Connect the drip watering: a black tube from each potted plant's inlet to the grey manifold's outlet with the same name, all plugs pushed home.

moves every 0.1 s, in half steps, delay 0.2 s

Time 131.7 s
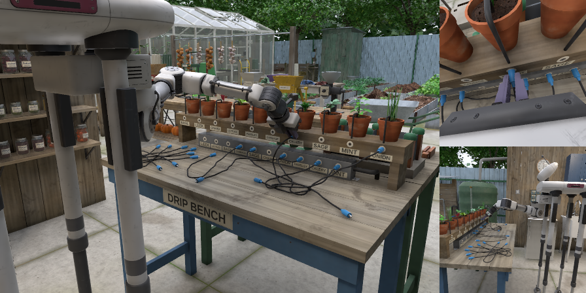C515 R573575563547570553574501433011e460519559

hold
hold
R517502522
R508502512
R500500502
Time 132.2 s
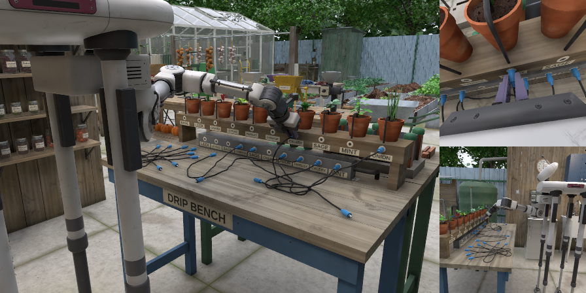C515 R573575563547571553574501433011e461518559

R498500500
hold
R500500500
hold
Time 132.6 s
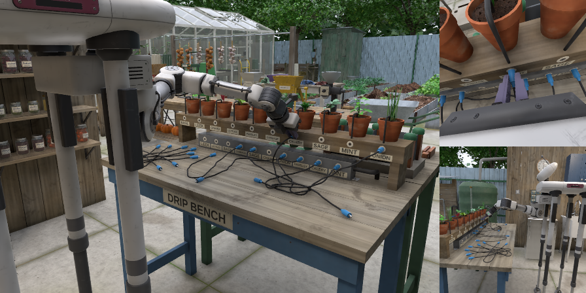C515 R573575563548569554574500433011e460519559

hold
hold
R498500498
hold
hold
R498500498500500500520
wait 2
R498500498
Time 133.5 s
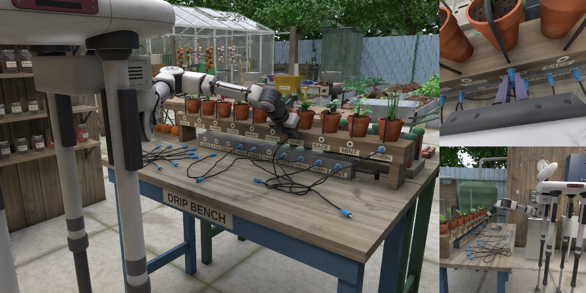C515 R573575563548569554574500433012e460519559

hold
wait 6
R496492496
R490484488
R479476477498494500500e494476494
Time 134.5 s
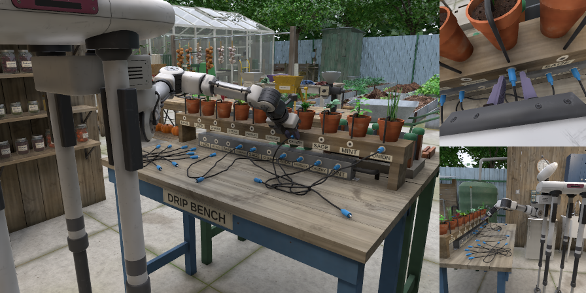C515 R573575562548569554574500433031e460519559

R469470467498486502500
R457476455494468504500
R446490446490448506500e544476485
R440500438486432506500e563482480
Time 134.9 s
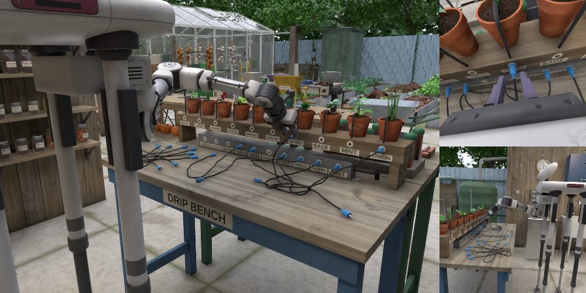C515 R568570558545570556578500437031e459515558

R436506434482424505500e567494480
R434510432480420503500e563508482
R436518430482420503500e555498480
R442540434484426500500e546498483
